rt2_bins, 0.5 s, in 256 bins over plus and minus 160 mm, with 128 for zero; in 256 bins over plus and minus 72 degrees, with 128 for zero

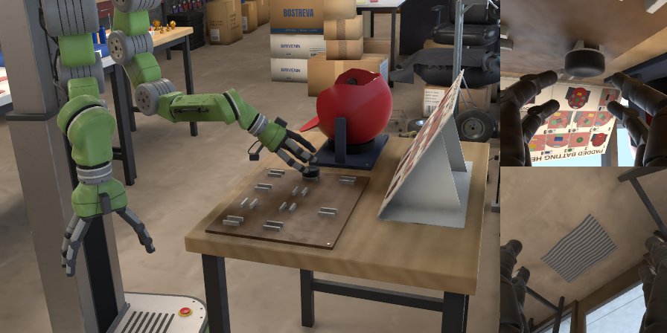R 260 -550 95, 0 0 -100, 78 63 0, 126, tips 18 -74 147, 18 74 147, -18 74 147, -18 -74 147. L 567 48 58, 78 13 -61, -17 99 0, 57, tips 19 37 146, 18 -36 147, -18 -36 147, -18 36 146. Base. Camera 730 -1446 629, -20 91 -36, 98 19 -6

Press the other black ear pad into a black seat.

0 128 128 128 128 128 128 0 128 128 128 128 128 128 128 128 128 128 128 128 135 129 115 128 128 128 145 128 131 129 128 121 129 128 122 129 128 134 129 128 128 128
